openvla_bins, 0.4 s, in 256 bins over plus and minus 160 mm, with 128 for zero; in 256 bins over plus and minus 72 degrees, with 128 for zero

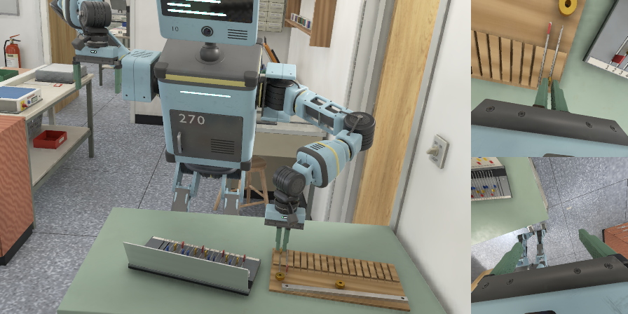R -410 -208 1334, -8 93 35, -99 -11 7, 110. L 135 261 1313, -7 94 34, -99 -11 10, 8. Base. Camera 1477, 8 -93 -35

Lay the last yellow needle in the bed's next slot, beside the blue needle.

128 128 128 128 128 128 255 127 133 130 128 128 128 0 128 128 128
